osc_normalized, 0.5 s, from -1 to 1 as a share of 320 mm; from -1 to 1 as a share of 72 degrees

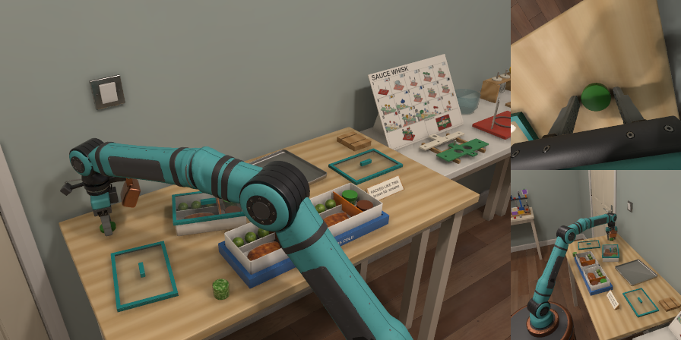R 854 439 13, 0 0 -100, 98 -22 0, 56. Base. Camera -297 609 812, 74 -43 -51, -52 -85 -4

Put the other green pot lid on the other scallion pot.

[0.001, 0.001, -0.002, -0.001, 0.001, -0.003, 0.38, 0.000, 0.000, 0.000]
